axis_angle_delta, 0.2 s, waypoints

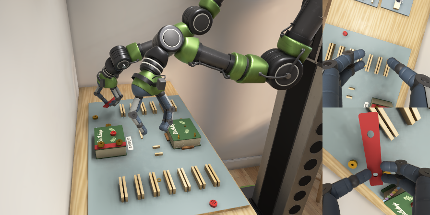R 701 -232 911, 0 0 -100, -84 54 0, 14, tips 0 -16 129, 12 15 131, -12 15 131. L 600 259 1086, -5 41 -91, 98 19 4, 39, tips 0 29 145, 12 -28 146, -12 -28 147. Base. Camera 726 867 1484, -21 -85 -48, -97 23 1

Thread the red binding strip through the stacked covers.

right position: -3.8 3.6 -0.1; rotation: 0.00 0.00 -1.00 8.4; gripper: 0.0; thumb: 0.0 0.5 -0.2; index: 0.0 -0.5 -0.2; middle: 0.0 -0.5 -0.2
left position: 0.0 0.0 0.0; rotation: 0.10 0.65 -0.76 0.8; gripper: 3.8; thumb: 0.0 -0.1 0.0; index: 0.0 0.0 0.0; middle: 0.0 0.0 0.0
base: 0.0 0.0 0.0
